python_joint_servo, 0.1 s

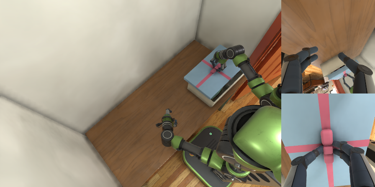R joints 21 -13 112 14 -64 156, 424 -329 157, -3 -1 -100, -100 -1 3, 20, tips 0 -18 145, 12 19 147, -12 18 146. L joints 20 -21 100 72 -62 112, 399 153 122, 19 -54 -82, 82 -37 43, 52, tips 0 35 145, 12 -34 146, -12 -34 147. Torso joints 757. Base. Camera 160 430 1257, 41 -19 -89, -66 -73 -15
right.servo_j([0.365, -0.219, 1.954, 0.246, -1.113, 2.729])
right.gripper.move(0.020)
right.move_thumb(0.000, -0.018, 0.145)
right.move_index(0.012, 0.019, 0.147)
right.move_middle(-0.012, 0.018, 0.146)
left.servo_j([0.346, -0.364, 1.748, 1.264, -1.080, 1.951])
left.gripper.move(0.052)
left.move_thumb(0.000, 0.035, 0.145)
left.move_index(0.012, -0.034, 0.146)
left.move_middle(-0.012, -0.034, 0.147)
torso.move(0.757)
base.move(0.000, 0.000, 0.000)

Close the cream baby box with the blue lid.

right.servo_j([0.401, -0.290, 2.002, 0.270, -1.103, 2.685])
right.gripper.move(0.005)
right.move_thumb(0.000, 0.003, 0.135)
right.move_index(0.012, -0.001, 0.139)
right.move_middle(-0.012, 0.000, 0.139)
left.gripper.move(0.053)
left.move_index(0.012, -0.034, 0.147)
